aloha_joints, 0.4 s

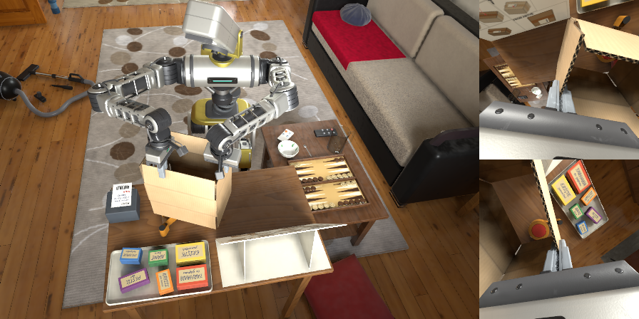R joints 102 42 -85 93 91 -99 -20, 500 -204 349, 16 -5 -99, 93 -31 17, 3. L joints 110 -1 -105 54 122 -102 34, 478 0 341, -23 8 -97, -32 -95 0, 3. Torso joints 443. Base. Camera 1178 -23 1215, -64 7 -76, 5 100 4
[1.918, -0.012, -1.824, 0.935, 2.131, -1.783, 0.591, 0.02, 1.781, 0.726, -1.477, 1.621, 1.581, -1.731, -0.357, 0.02, 0.443, 0.000, 0.000, 0.000]

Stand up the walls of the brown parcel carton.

[1.920, -0.005, -1.823, 0.941, 2.132, -1.784, 0.592, 0.00, 1.784, 0.716, -1.481, 1.618, 1.575, -1.736, -0.349, 0.00, 0.443, 0.002, 0.000, 0.095]
